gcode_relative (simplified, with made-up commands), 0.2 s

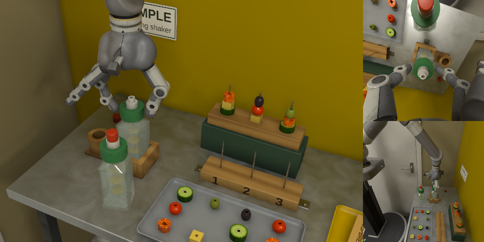R 633 55 1024, 0 0 -100, -29 96 0, 58, tips 0 -42 176, 30 124 157, 0 40 178, -30 125 157. Base. Camera 58 -377 1500, 71 38 -59, 49 -87 2

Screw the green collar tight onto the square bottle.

G91 G1 X0.0 Y0.0 Z0.0 A-0.1 B0.0 C20.6 S59.3
